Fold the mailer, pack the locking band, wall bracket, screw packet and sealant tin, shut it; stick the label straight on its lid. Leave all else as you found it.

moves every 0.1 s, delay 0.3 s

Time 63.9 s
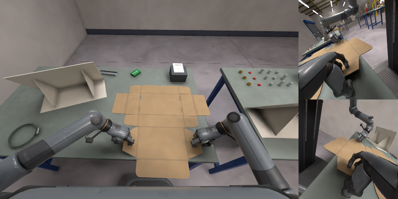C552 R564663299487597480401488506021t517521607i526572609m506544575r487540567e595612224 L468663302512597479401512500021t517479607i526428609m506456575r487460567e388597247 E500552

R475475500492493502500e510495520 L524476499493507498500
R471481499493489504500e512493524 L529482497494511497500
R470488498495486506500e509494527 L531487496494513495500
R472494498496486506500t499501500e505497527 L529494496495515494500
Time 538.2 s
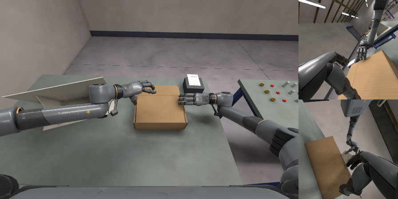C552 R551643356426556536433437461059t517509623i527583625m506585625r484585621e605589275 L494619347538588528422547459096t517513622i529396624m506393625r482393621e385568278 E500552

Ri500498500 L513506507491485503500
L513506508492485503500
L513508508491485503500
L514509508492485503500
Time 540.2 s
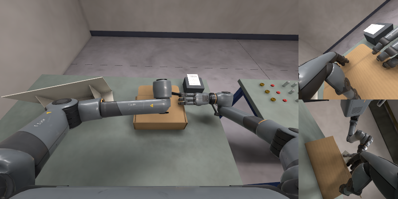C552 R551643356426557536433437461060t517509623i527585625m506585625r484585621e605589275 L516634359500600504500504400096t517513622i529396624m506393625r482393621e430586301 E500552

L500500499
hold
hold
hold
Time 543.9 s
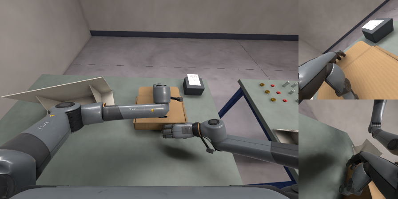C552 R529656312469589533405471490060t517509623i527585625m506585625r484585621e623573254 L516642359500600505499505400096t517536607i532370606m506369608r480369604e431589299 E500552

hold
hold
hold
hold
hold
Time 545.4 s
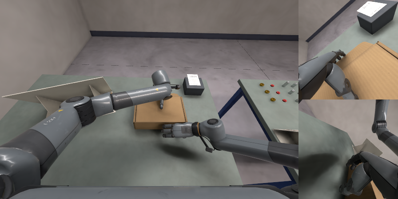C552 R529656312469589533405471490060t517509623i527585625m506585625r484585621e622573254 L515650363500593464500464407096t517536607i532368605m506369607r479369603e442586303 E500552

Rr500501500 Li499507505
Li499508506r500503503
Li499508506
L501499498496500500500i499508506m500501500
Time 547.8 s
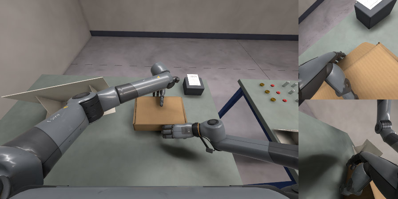C552 R529657311469589532405471489060t517509623i527585625m506585625r484585621e623573254 L515647360500585447500447415096t517536607i531373611m506375621r480374610e448583304 E500552

Li500504503m500506503
hold
Li500505503m500505502
Rr500502500
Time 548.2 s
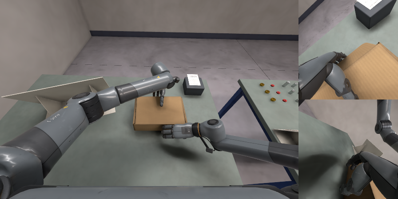C552 R529657311469589532405471489060t517509623i527585625m506585625r484585621e623573254 L515647360500585447500447415096t517536607i531375613m506378623r480375612e448583304 E500552

Li500504503
Li500504503
L500500498i500503502m500502501
L499496497502500500500i500501500m500501500
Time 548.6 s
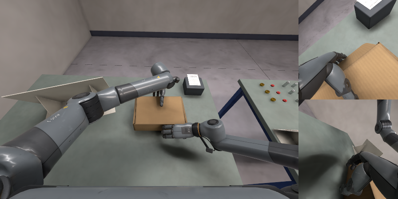C552 R529657311469589532405471489060t517509623i527585625m506585625r484585621e623573254 L516647360501585447500447415096t517536607i531377615m506380623r480376612e448583304 E500552

L499492495504500500500i500499499m500499499r500499499
L499490493506500500500
L499490491506500501500t500499501
L499491489507501501500t500497502
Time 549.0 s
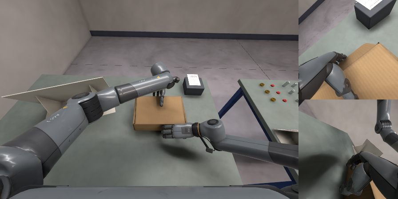C552 R529657311469589532405471489060t517509623i527585625m506585625r484586621e622573254 L515646360501586449500449414096t517536607i531377615m506379623r480376612e445583304 E500552

L500493488507501500500t500496503
L500494487507500500500t500496504m500501501e485501498
L500494488507500500500t500496505
L500496492t500496505
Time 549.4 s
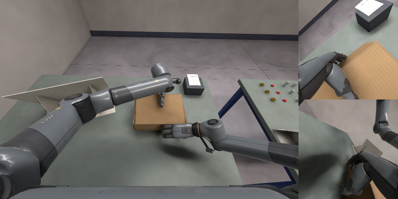C552 R529657311469589532405471489060t517509623i527585625m506585625r484586621e623573254 L515642357500591458500458409096t517535608i531376614m506378622r480375611e438585303 E500552

Lt500496503
Rr500501500 Li500501499m500502501
Li500501499
Li500500498
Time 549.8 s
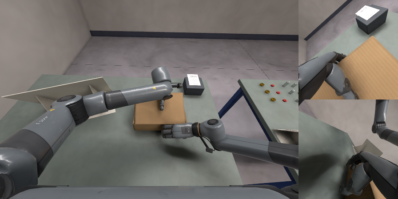C552 R529657312469589532405471489060t517509623i527585625m506585625r484586621e623573254 L515640354500594466500466406096t517529614i531376614m506378623r480375611e435585303 E500552

Rr500500499 Lt499500500i500498497m500501500
Li500498496
hold
Lt500501500i500499500m500503501
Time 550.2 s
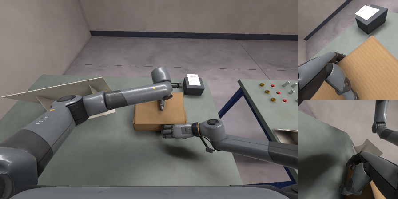C552 R529657312469589532405471489060t517509623i527585625m506585625r484586621e623573254 L515640354500594466500466406096t517528614i531376614m506379623r480375611e435585303 E500552

Rr500500501 Li500502503
L500500498t501499501i499505503m500517503r501509505
Rr500499501 L500497497502500500500t501492503i499511507m500516503r502515508
L499495495503500500500t501489505i499507503r502517509
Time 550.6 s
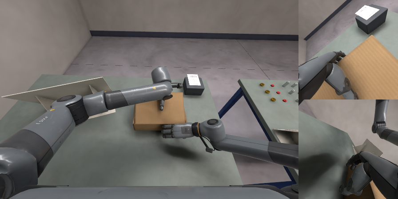C552 R529657312469589532405471489060t517509623i527585625m506585625r484586620e623573254 L515640354500594465500465406096t516528615i531374611m506377622r480375611e435585303 E500552

L499495495502500500500t500491504i500502501m500506501r501514506
L499495495502499500500r500498499
L499493495502499500500t499501500i500504502m500504501r500501500
L499491494502500500500t499490504i499512505m500508501r500503501
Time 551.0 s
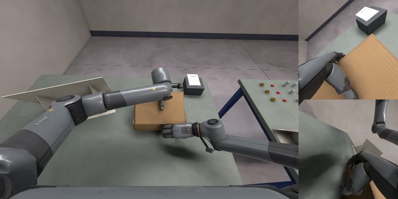C552 R529656312469589532405471489060t517509623i527585625m506585625r484585621e623573254 L515639353500595468500468405096t517520618i530383617m506390624r481388618e433585302 E500552

L500490494t500474507i499520507m500514502r500506502
L500491494499500500500t500470507i499519505m500513501r500505502
L500493496497499501500t501472505i499520506m500518500r500504501
L500495498496499501500t502464502i498526506m500523497r501510503
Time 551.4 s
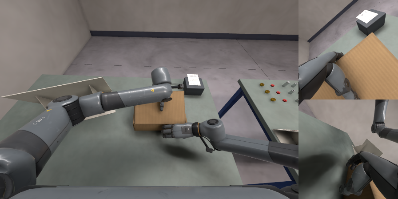C552 R529656312469589532405471489060t517509623i527585625m506585625r484585621e623573254 L515635351500596471500471404096t516515621i530389619m506395625r482390619e432584302 E500552

L500498499495500500500t502469502i499522504m500518498r501508502
L499500500493500500500t502480502i500512501m500509499r500505501
L499502501491500500500t502492501i501500499m500501500
L500502502492500500500t502499500i501495499m500497500r500499499
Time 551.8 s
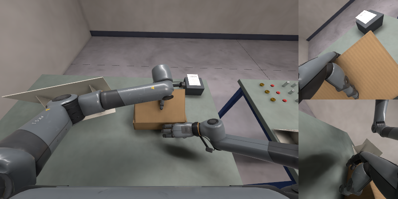C552 R529656312469589533405471489060t517509623i527585625m506585625r484585621e623573254 L515632349500594465501465406068t515497626i527410626m506416625r482398621e433584303 E500552

L500501502496500500500t501503499i501496499m500498500
L500500501499500500500t500505498i501498499
L500500499t499505498i501499499
Lt500505499m500501500
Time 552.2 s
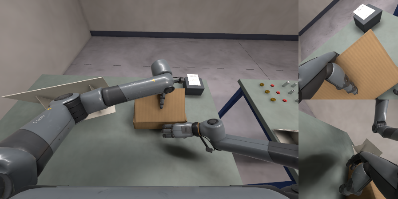C552 R529656312469589533405471490060t517509623i527585625m506585625r484585621e623573254 L515632348501589454501454411063t516494626i527411626m506418625r483400621e435583303 E500552

Li500501500
Lm500501500
Lt501501499i500497501m500486500r500505500
Lt501504499i501494501m500484500r500503500
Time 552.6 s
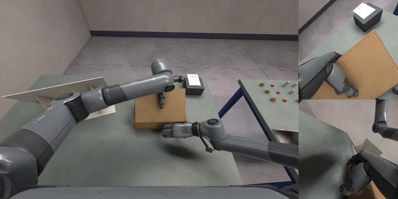C552 R529656312469589533405471490060t517509623i527585625m506585625r484585621e623573254 L515632349501588453501453412071t516500624i528408624m506418625r483400621e435583303 E500552

Li501494500
Lt500502500r500499500
R500500500 Lt500503500i500497500m500496500r500497500
R500500502500499500500 L500500500501500500500
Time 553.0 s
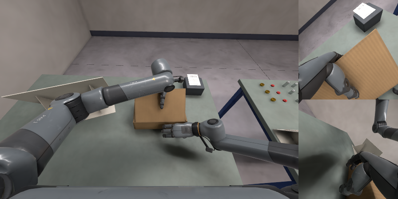C552 R529656312469589533405471490060t517509623i527585625m506585625r484585621e623573254 L515632348501588453501453412083t517503624i528402625m506405625r483403621e435583303 E500552

R500500504 L500500501502500500500
R500500504500498500500 L500501501503500500500i500502501
R500500503 L500501501503500500500i500503501
L500500501504499500500i500504501
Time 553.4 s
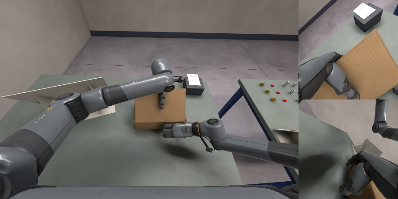C552 R529656313469589532405471489060t517509623i527585625m506585625r484585621e622573255 L515632349501589454501454411092t517507624i529396624m506400625r483401621e435583303 E500552

L499500501504499500500
L499500501503500500500i500503500
L499500502506500501500i500503500
L499500503512499501500
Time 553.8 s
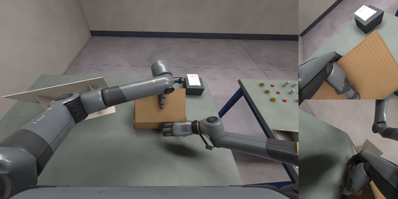C552 R529657314468589532405471487060t517509623i527585625m506585625r484585621e622573256 L515633350501591459502459409092t517507623i529399625m506400625r483400621e434583303 E500552

L499500503515499500500t500496501
L499504501513500500500t500493502e491501498
L499508500508500500500t500491502i499508501m500503500r500503500
L498512501503500500500t500487503i499510502m500504500r501506500
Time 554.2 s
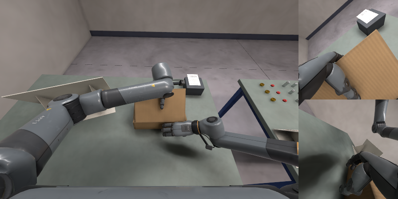C552 R529657314468589532405471487060t517509623i527585625m506585625r484585621e622573256 L515632351500596471502471404096t517513622i528400624m506400625r483400621e432584302 E500552

L497513501500500500500t500491502i499507501m500502500
L497511500t500493502i500502501r500501500
Lt499498501m500499500r500501500
Lr500501500
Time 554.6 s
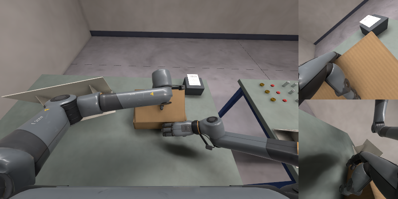C552 R529656314468589532405471487060t517509623i527585625m506585625r484585621e622573256 L514634353501598479503479402091t517510622i528404625m506403625r483404621e431584302 E500552

Lr500501500
hold
hold
L499504499504501500500
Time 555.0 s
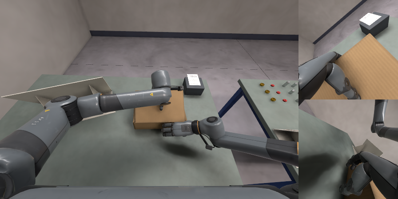C552 R529656314468589532405471487060t517509623i527585625m506585625r484585621e622573256 L514636353501598478503478402093t517511622i528403625m506402625r483404621e430585302 E500552

L499506498507501500500
L499508498508500501500i500502500
L499509497508500501500t499493502
L499509497506500500500
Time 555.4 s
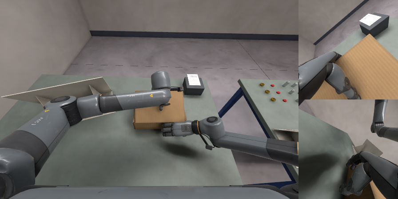C552 R529656314468589532405471487060t517509623i527585625m506585625r484585621e622573256 L514636353501598482502482402095t517513622i528402625m506402625r483404621e430585301 E500552

Lr500501500
Rr500501500 Lt500493502i500503501
L499506497503501501500
hold
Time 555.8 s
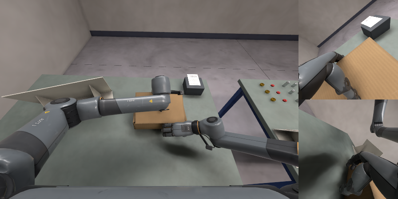C552 R529656314468589532405471487060t517509623i527585625m506585625r484585621e622573256 L514637353501599488503488401096t517514621i528402625m506401625r483403621e429586301 E500552

hold
L499507498505501500500
Rr500501499 L499508498508501500500
L499509498510501501500
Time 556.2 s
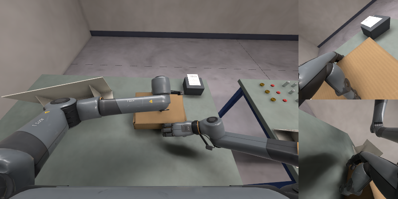C552 R529656314468589532405471487060t517509623i527585625m506585625r484585621e622573256 L514637353501599488502488401096t517515621i528401625m506401625r483403621e429586301 E500552

L499509499511500501500t500491503
Rr500501500 L499509499512500501500
L499510498512501501500t500488504i500506501m500502500
L499509498511501500500t500487504i499507501m500503500
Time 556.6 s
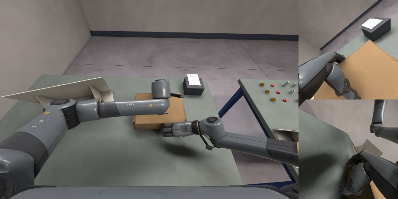C552 R529657314468589532405471487060t517509623i527585625m506585625r484585620e622573256 L514638354500600497502497400096t517516621i528401625m506401625r483403621e428587300 E500552

Rr500501501 L499509498510500500500t500486504i499508501
Rr500500501 L499506500510500500500t500488503i500504501r500498501
L499506500508500501500t500497500i501493499m500497500r500496500
Rr500499500
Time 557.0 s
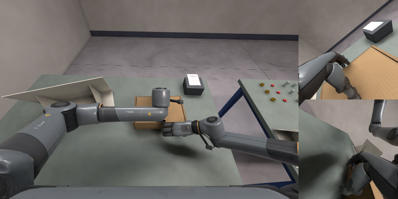C552 R529656314468589532405471487060t517509623i527585625m506585625r484586621e622573256 L514639354500599510502510401088t517509623i528407626m506403625r483404621e427589299 E500552

hold
Lt501495502
Lt502493502
L500500501500500500500
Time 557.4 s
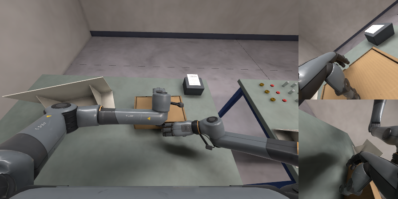C552 R529656314468589532405471487060t517509623i527585625m506585625r484585621e622573256 L515639355500599515501515401094t516511622i528400625m506400625r483400621e427589299 E500552

Lt502492502
hold
L500501500t500501500
hold
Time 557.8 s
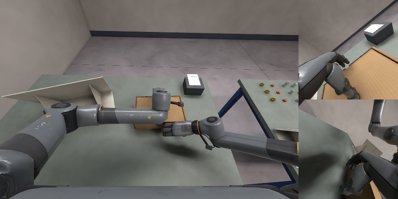C552 R529656314468589532405471487060t517509623i527585625m506585625r484585621e622573256 L515638354500599513501513401089t517505624i528400625m506400625r483400621e427589298 E500552

L499503500
L498507500503500500500
L497510499504499501500
L497512498t499500500
